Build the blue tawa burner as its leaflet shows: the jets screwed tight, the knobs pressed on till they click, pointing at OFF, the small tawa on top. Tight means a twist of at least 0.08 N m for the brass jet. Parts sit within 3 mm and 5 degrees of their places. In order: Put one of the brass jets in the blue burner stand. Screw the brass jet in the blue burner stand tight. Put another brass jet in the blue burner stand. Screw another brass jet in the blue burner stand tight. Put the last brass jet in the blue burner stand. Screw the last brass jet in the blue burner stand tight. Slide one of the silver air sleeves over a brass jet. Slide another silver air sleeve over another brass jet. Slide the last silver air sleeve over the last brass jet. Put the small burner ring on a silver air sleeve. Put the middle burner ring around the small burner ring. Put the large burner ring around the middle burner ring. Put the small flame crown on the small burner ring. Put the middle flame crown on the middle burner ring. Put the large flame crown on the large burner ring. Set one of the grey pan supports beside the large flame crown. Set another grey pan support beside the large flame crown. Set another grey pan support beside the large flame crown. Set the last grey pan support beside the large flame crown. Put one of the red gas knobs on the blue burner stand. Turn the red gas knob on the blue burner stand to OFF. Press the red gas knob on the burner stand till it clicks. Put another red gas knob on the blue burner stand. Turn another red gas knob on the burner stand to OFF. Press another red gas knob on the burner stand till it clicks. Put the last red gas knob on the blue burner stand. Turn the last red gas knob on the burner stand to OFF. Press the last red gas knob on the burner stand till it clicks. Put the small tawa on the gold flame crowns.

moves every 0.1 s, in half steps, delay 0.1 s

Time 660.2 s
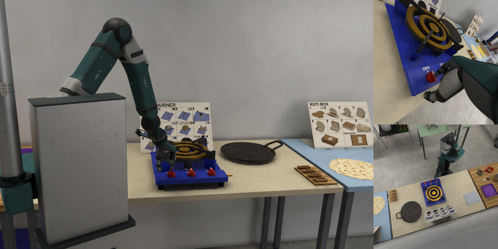C515 R479637573492599493573511568033t515514624i515580626m507543574e440500532

R500508500
R498510500
R498512500
R500500500500500500500i501502500
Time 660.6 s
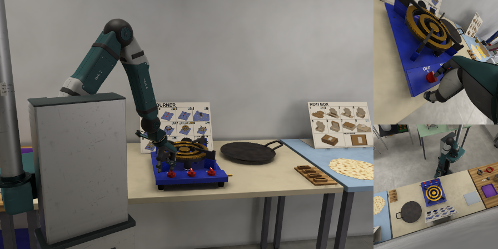C515 R479637574493600493573510568033t515514624i515579625m507543574e441501533

hold
R500500500498500502500
hold
hold
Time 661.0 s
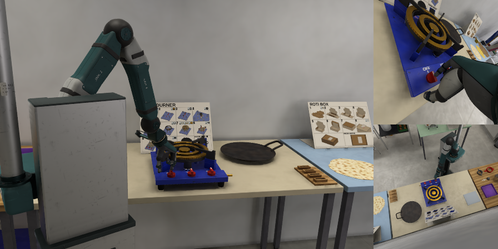C515 R479637574493600493573510568034t515514624i515581625m507543574e441500532

Ri500499500
R498492500
R492456503500500502500i499499500
R481426510500500504500
